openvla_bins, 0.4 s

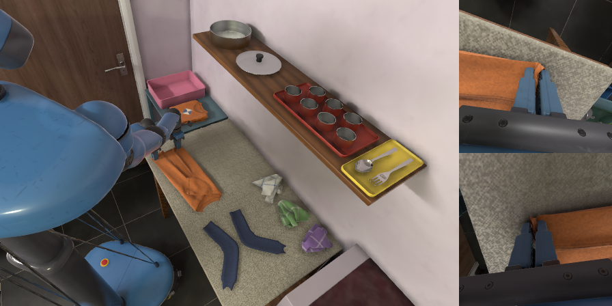R -298 -42 1522, -4 69 73, 65 57 -51, 9. L -410 21 1455, -4 69 72, -65 -57 51, 9. Base. Camera 1147, 7 -66 -75

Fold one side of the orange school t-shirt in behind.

131 131 126 128 128 128 23 131 130 126 128 127 129 6 128 128 128
